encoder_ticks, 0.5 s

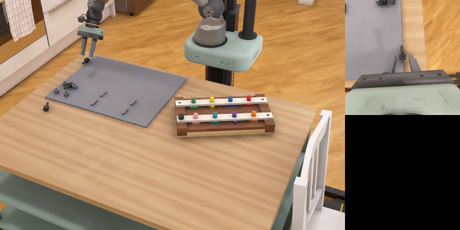R joints 80 41 16 103 40 32 -103, 358 -478 49, 54 2 -84, 2 -100 -1, 34. Torso joints 480. Camera 1871 694 1098, -72 -35 -60, -43 90 -1
2957,2510,2230,3219,2507,2418,871,34,480

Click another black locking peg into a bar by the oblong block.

2959,2539,2236,3218,2511,2393,854,34,480
